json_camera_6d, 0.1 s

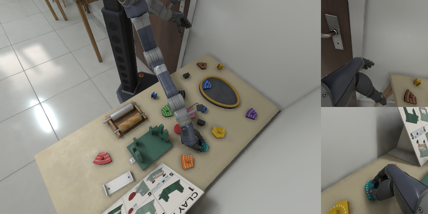R 197 178 713, 69 50 52, -24 84 -49, 4, tips 16 32 124, 16 57 126, 7 44 71, -10 40 63, -21 39 57. L 159 -489 955, 57 69 44, -53 72 -45, 96, tips 15 12 123, 21 -106 124, 4 -106 125, -13 -107 122, -28 -104 102. Base. Camera 1522, 5 -50 -87
{"right": {"position": [0.197, 0.178, 0.713], "rotation": [0.687, -0.215, -0.694, -0.236, 0.837, -0.494], "gripper": 0.004, "thumb": [0.016, 0.032, 0.124], "index": [0.016, 0.057, 0.126], "middle": [0.007, 0.044, 0.071], "ring": [-0.010, 0.040, 0.063], "little": [-0.021, 0.039, 0.057]}, "left": {"position": [0.159, -0.489, 0.955], "rotation": [0.625, -0.028, -0.780, -0.529, 0.720, -0.450], "gripper": 0.096, "thumb": [0.015, 0.012, 0.123], "index": [0.021, -0.106, 0.124], "middle": [0.004, -0.106, 0.125], "ring": [-0.013, -0.107, 0.122], "little": [-0.028, -0.104, 0.102]}, "base": [0.000, 0.000, 0.000]}

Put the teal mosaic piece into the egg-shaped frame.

{"right": {"position": [0.202, 0.162, 0.699], "rotation": [0.687, -0.217, -0.694, -0.236, 0.836, -0.496], "gripper": 0.000, "thumb": [0.015, 0.036, 0.124], "index": [0.017, 0.054, 0.125], "middle": [0.007, 0.044, 0.071], "ring": [-0.010, 0.040, 0.063], "little": [-0.022, 0.039, 0.057]}, "left": {"position": [0.159, -0.489, 0.955], "rotation": [0.626, -0.029, -0.779, -0.528, 0.719, -0.451], "gripper": 0.096, "thumb": [0.015, 0.012, 0.123], "index": [0.021, -0.106, 0.124], "middle": [0.004, -0.106, 0.125], "ring": [-0.013, -0.107, 0.122], "little": [-0.028, -0.104, 0.102]}, "base": [0.000, 0.000, 0.000]}
